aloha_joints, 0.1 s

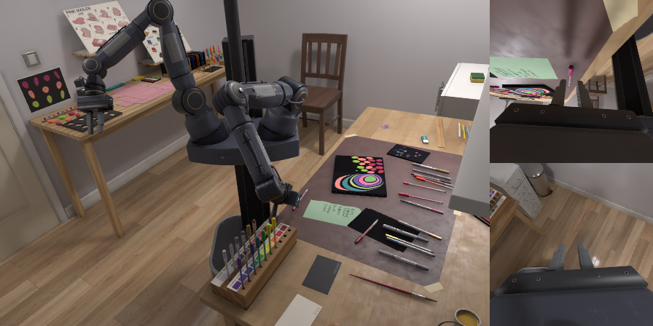R joints 46 -13 -12 113 27 47 -80, 313 -481 347, 60 2 -80, 3 -100 0, 24. L joints -39 87 -56 87 25 75 -38, 362 188 47, -64 32 -70, -45 -89 1, 20. Torso joints 539. Base. Camera 1366 161 820, -85 -11 -51, -7 99 -10
[-0.689, 1.515, -0.972, 1.525, 0.439, 1.311, -0.656, 0.18, 0.800, -0.223, -0.202, 1.979, 0.477, 0.828, -1.389, 0.22, 0.539, 0.000, 0.000, 0.000]

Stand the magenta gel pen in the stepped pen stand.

[-0.667, 1.542, -0.956, 1.526, 0.453, 1.271, -0.647, 0.16, 0.800, -0.222, -0.202, 1.979, 0.477, 0.828, -1.388, 0.22, 0.539, 0.000, 0.000, 0.000]
